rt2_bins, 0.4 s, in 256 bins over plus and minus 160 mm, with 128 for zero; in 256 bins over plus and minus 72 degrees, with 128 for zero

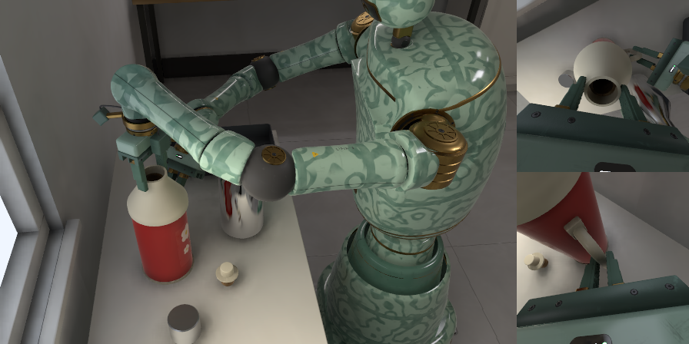R 620 59 838, 38 58 -72, 84 -54 0, 13. L 625 160 1004, -1 1 -100, -50 -87 0, 56. Base. Camera 441 942 1688, -3 -75 -66, -100 4 0

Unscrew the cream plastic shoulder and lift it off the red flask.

0 128 128 128 128 128 128 255 129 128 129 128 128 128 148 128 128 128
